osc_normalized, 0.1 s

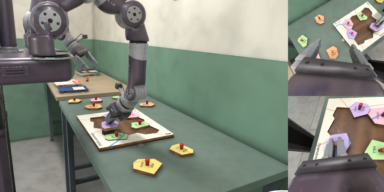R 296 -55 68, -21 71 -67, 96 28 0, 13. L 319 319 252, 55 -40 -73, -69 -71 -13, 94. Base. Camera -36 -1005 431, 45 86 -25, 89 -46 2

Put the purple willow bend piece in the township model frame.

[0.005, -0.010, -0.029, -0.013, -0.024, -0.014, 0.99, 0.000, 0.000, 0.000, 0.000, 0.000, 0.000, -1.00, 0.000, 0.000, 0.000]
